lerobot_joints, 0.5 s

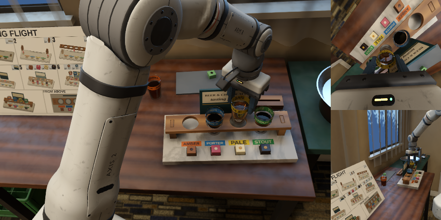R joints 15 28 104 0 48 -1, 566 -130 145, 0 1 -100, 24 97 1, 53. Torso joints 464. Base. Camera 31 -256 789, 52 37 -77, 47 -88 -10
{"j1.pos": 14.6, "j2.pos": 28.3, "j3.pos": 103.7, "j4.pos": 0.5, "j5.pos": 48.2, "j6.pos": -1.0, "grip.pos": 48, "t1.pos": 463.6, "forward.pos": 0.0, "left.pos": 0.0, "turn_left.pos": 0.0}

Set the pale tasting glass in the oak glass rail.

{"j1.pos": 14.5, "j2.pos": 31.4, "j3.pos": 105.1, "j4.pos": 0.5, "j5.pos": 43.7, "j6.pos": -1.1, "grip.pos": 40, "t1.pos": 463.6, "forward.pos": 0.2, "left.pos": 0.0, "turn_left.pos": 0.0}
